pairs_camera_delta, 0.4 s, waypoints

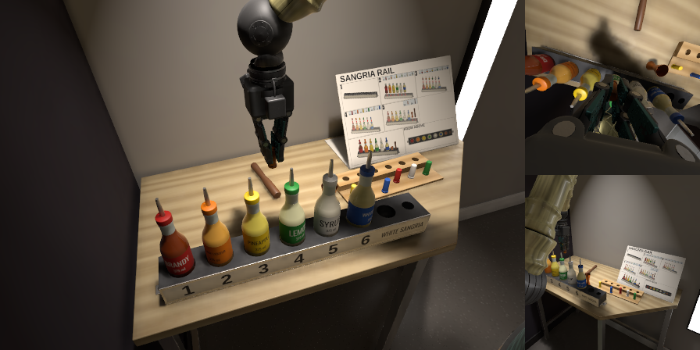R 19 -51 626, 6 79 62, 96 -22 18, 10. Camera 623, -6 -79 -61

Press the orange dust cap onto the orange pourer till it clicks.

position x=-83 y=+10 z=-56 rotation rx=-0.1 ry=-0.2 rz=+0.2 grip=-10
